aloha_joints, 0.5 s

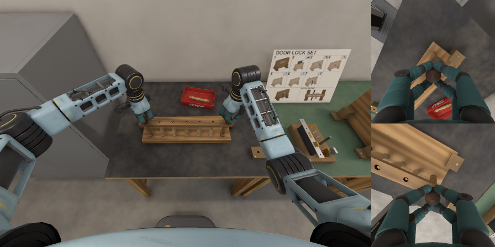R joints 35 9 -18 80 20 -111 81, 534 -192 186, 0 1 -100, 44 -90 -1, 4, tips 19 -10 130, 19 10 130, -19 7 129, -19 -5 130. L joints 64 34 -74 80 69 -87 -100, 533 179 185, 0 0 -100, 81 59 0, 0, tips 20 7 129, 19 -8 130, -19 -7 130, -19 8 130. Torso joints 823. Base. Head 0 55. Camera 128 -1 732, 57 0 -82, 0 -100 0
[1.121, 0.601, -1.298, 1.401, 1.207, -1.515, -1.749, 0.00, 0.020, 0.007, 0.129, 0.019, -0.008, 0.130, -0.019, -0.007, 0.130, -0.019, 0.008, 0.130, 0.611, 0.166, -0.323, 1.402, 0.346, -1.933, 1.420, 0.03, 0.019, -0.010, 0.130, 0.019, 0.010, 0.130, -0.019, 0.007, 0.129, -0.019, -0.005, 0.130, 0.823, 0.000, 0.000, 0.000, -0.002, 0.961]

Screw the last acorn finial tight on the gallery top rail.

[1.171, 0.605, -1.368, 1.394, 1.254, -1.486, -2.813, 0.00, 0.019, 0.001, 0.127, 0.019, 0.003, 0.125, -0.019, 0.002, 0.125, -0.019, -0.002, 0.125, 0.571, -0.014, -0.121, 1.399, 0.065, -1.964, 2.320, 0.00, 0.019, -0.005, 0.128, 0.020, -0.002, 0.125, -0.019, -0.001, 0.126, -0.018, 0.004, 0.125, 0.823, 0.000, 0.000, 0.000, 0.000, 0.959]
